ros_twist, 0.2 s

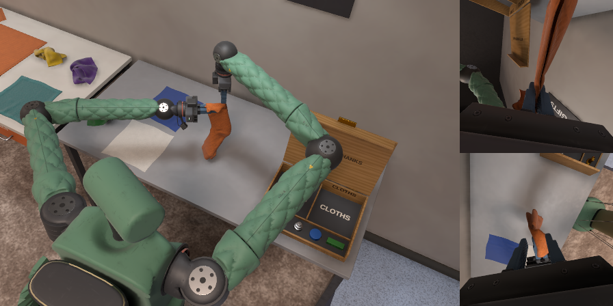R 779 34 1195, 0 1 -100, -89 -46 0, 36. L 768 65 1122, 46 -89 -1, 89 46 -1, 6. Base. Camera -274 -430 2258, 59 23 -78, 41 -91 4

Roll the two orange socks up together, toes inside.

right_twist: {linear: {x: -0.005, y: 0.007, z: -0.058}, angular: {x: -0.02, y: 0.00, z: 0.00}}
right_gripper: {position: 0.036}
left_twist: {linear: {x: 0.004, y: -0.003, z: -0.002}, angular: {x: 0.00, y: 0.00, z: 0.00}}
left_gripper: {position: 0.006}
cmd_vel: {linear: {x: 0.000, y: 0.000}, angular: {z: 0.00}}
